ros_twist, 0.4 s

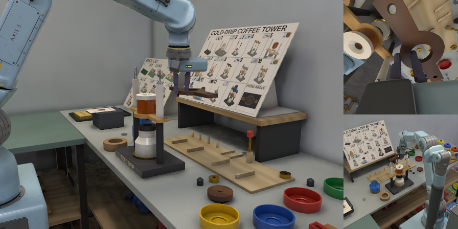R 555 -91 1031, 6 14 -99, 92 -39 1, 19. Camera 115 -840 1146, 48 85 -21, 87 -49 0

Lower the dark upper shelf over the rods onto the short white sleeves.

twist: {linear: {x: -0.124, y: 0.115, z: 0.151}, angular: {x: 0.00, y: 0.00, z: 0.10}}
gripper: {position: 0.009}
